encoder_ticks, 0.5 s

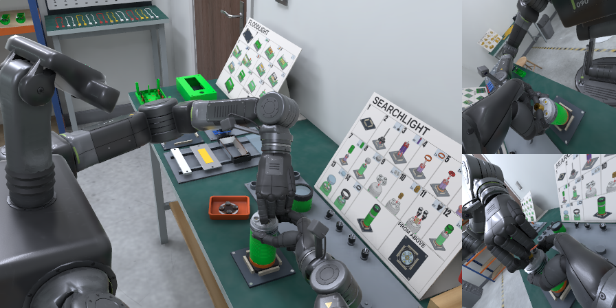R joints 64 53 -61 108 -51 33 -160, 465 -44 912, -41 88 -25, 91 42 0, 50, tips 16 15 124, 25 82 125, 7 80 125, -10 43 56, -22 41 51. L joints 98 13 -72 76 117 -90 -61, 464 -39 935, 0 0 -100, 61 79 0, 4, tips 17 -33 106, 18 -59 107, 7 -45 63, -10 -42 56, -22 -42 51. Torso joints 176. Base. Camera 33 -611 1533, 44 72 -53, 85 -52 0
2775,2651,1350,3273,1472,2423,223,50,16,15,124,25,82,125,7,80,125,-10,43,56,-22,41,51,3167,2201,1233,2913,3383,1024,1355,4,17,-33,106,18,-59,107,7,-45,63,-10,-42,56,-22,-42,51,176,0,0,2048

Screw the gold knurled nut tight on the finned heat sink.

2767,2650,1351,3266,1472,2425,211,36,13,65,104,22,54,120,6,57,118,-10,44,55,-21,41,51,3173,2254,1221,3000,3342,1120,1512,9,17,-29,107,17,-65,108,7,-45,63,-10,-42,56,-21,-41,51,176,0,0,2048
